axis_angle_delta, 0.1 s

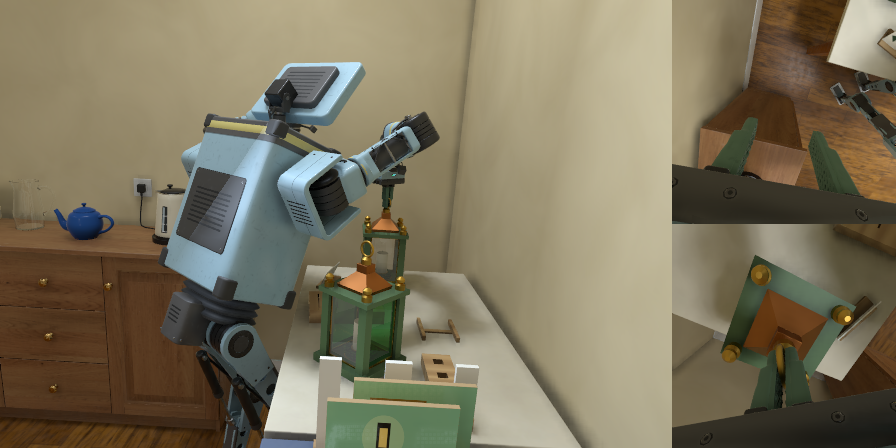R 530 -56 291, 0 0 -100, -99 14 0, 5. L 469 401 390, 0 0 -100, -70 -72 0, 55. Base. Camera -795 -1133 622, 69 69 -24, 71 -70 5

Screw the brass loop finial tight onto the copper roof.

right position: 0.0 0.0 0.0; rotation: -0.04 -0.03 1.00 10.3; gripper: 4.5
left position: 0.0 0.0 0.0
base: 0.0 0.0 0.0
